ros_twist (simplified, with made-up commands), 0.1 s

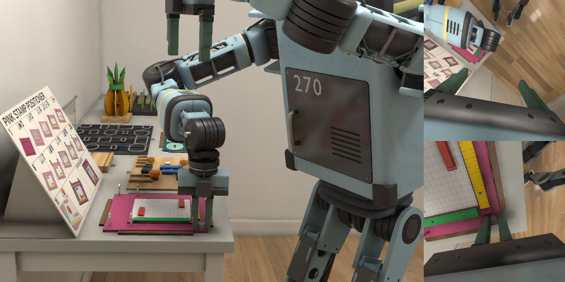R 362 -77 840, 0 -1 -100, -87 50 0, 17. L 429 -44 1228, 0 0 -100, 0 100 0, 110. Base. Camera 978 879 1325, -54 -81 -25, -84 55 4

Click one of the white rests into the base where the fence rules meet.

right_twist: {linear: {x: 0.004, y: 0.002, z: 0.025}, angular: {x: 0.00, y: 0.00, z: 0.00}}
right_gripper: {position: 0.000}
left_twist: {linear: {x: 0.000, y: 0.000, z: 0.000}, angular: {x: 0.00, y: 0.00, z: 0.00}}
left_gripper: {position: 0.110}
cmd_vel: {linear: {x: 0.000, y: 0.000}, angular: {z: 0.00}}
